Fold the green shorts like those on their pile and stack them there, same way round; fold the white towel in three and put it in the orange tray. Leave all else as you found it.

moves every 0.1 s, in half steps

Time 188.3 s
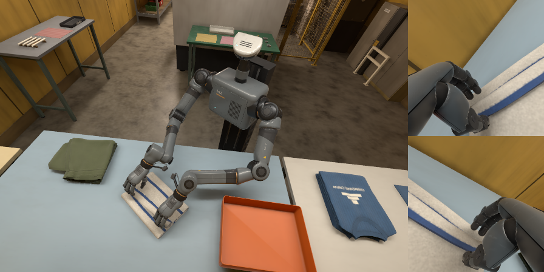C548 R433729356482596480437473427040t517518624i526575625m506575625r485575621e473701470 L471729323482596480563527573040t517481624i526425624m506425625r485425621e583692369

R506510499488500511500 L499510502488500511500
R500514493490500508500 L492512497490500508500
R493510488 L488508492
R489504488 L489504488
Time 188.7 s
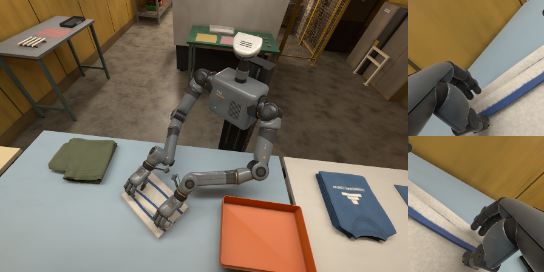C548 R432731354478594474438466429040t517518624i526575625m506575625r485575621e475703472 L470731322478594475562534571040t517481624i526425624m506425625r485425621e584695371

R486500486 L487500487
R486500486 L487500484
R486498486t500501500 L487500484
R487500487 L488500485
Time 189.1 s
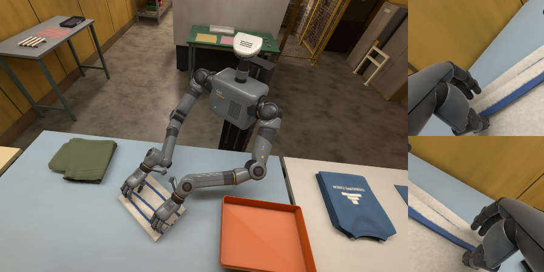C548 R429731351478594475438466429040t517518624i526575625m506575625r485575621e475701468 L467731319478594475562533571040t517481624i526425624m506425625r485425621e580693371

R488500485 L487500487
R487500487 L487500487
R489498488 L489500488
R491500489 L491500489
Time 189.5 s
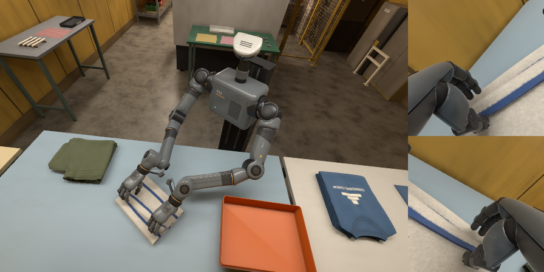C548 R427731348478594475438466429040t517519624i526575625m506575625r485575621e474699465 L464731316478594475562533571040t517481624i526425624m506425625r485425621e577692371

R494500491 L494500491
R496500495 L496500495
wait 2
R500500500
Lt499500500
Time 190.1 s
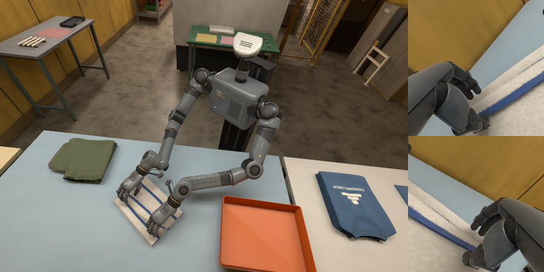C548 R426731347478594475438466429040t516519624i526575625m506575625r485575621e474698463 L464731315478594475562534571040t516481624i526425624m506425625r485425621e575691371

Rt499500500
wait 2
R500498500 L500498500
R498496499 L498496499499498502500
R497494501 L498494496t500500499
R496494499 L498494496t501500500
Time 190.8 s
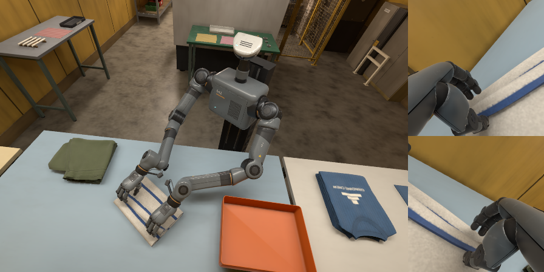C548 R425730347478594475438466429040t516519624i526575625m506575625r485575621e474698463 L463730314477594474561534571040t516481623i526425624m506425625r485425621e575691371

R495496497t501500500 L496494495
R494498491499500502500 L493498493e493490493
R492498490 L491498492
R492498490 L492500490
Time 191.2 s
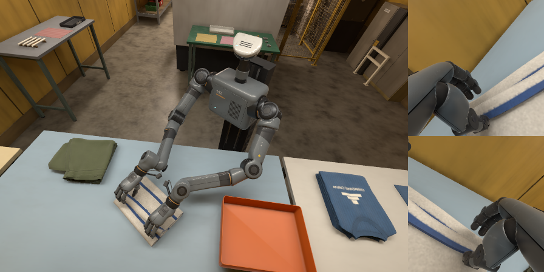C548 R424730345477594474438465429040t517519624i526575625m506575625r485575621e474697462 L462730313478594474561534571040t517481624i526425624m506425625r485425621e574690370

R492500490 L491500492
R493500493 L493498493
R493498493 L493500493
R492500490 L493500493
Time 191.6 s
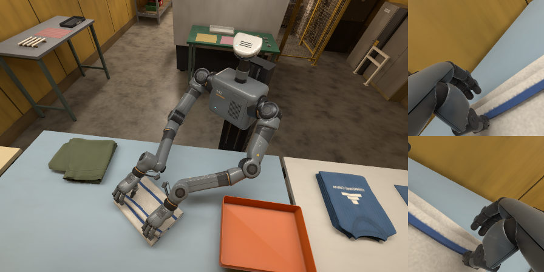C548 R422730344477594474438465429040t517519624i526575625m506575625r485575621e473695459 L460730311478594474561534571040t517481624i526425624m506425625r485425621e571689370

R492500490 L492500490
R494500491 L492498490
R493498493 L493498493
R494500494 L494500494
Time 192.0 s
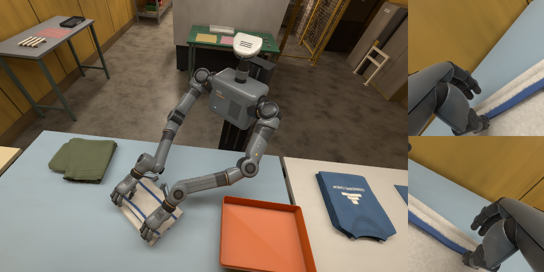C548 R421730342477594474438465429040t517519624i526575625m506575625r485575621e473693457 L458730309478594474561534571040t517481624i526425624m506425625r485425621e568687370

R495500497 L496500495
R497498498
R498498499 L498500499
hold
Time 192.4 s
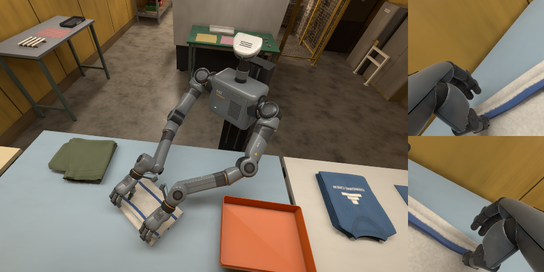C548 R420730341477594474438465429040t517519624i526575625m506575625r485575621e473692456 L458730308478594474561534571040t517481624i526425624m506425625r485425621e567687370

hold
R500500500
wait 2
R498500499 L498498499
R498500496
R496500495 L496500495
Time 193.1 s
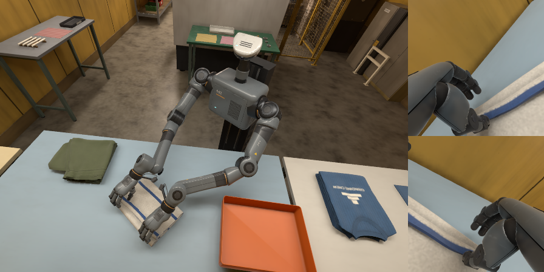C548 R420730341477594474438465429040t517519624i526575625m506575625r485575621e473692455 L457730308477594474561534571040t517481624i526425624m506425625r485425621e567687370

R496498495 L494500494
R496498492 L493498493500502500500
R494498491 L494498491
R492498490501498498500 L494498491
